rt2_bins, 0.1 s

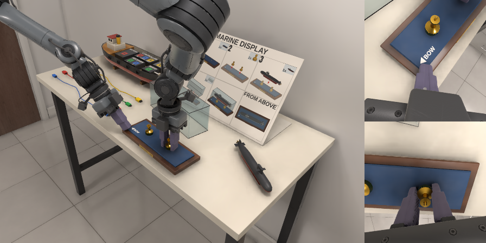R 290 -393 41, 0 0 -100, -13 -99 0, 25. L 318 -211 34, 8 -57 -82, -99 -14 0, 0. Base. Camera -362 -735 636, 75 34 -57, 43 -90 2

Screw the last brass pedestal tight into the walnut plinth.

0 128 128 128 128 128 87 255 128 128 128 128 128 128 255 128 128 128
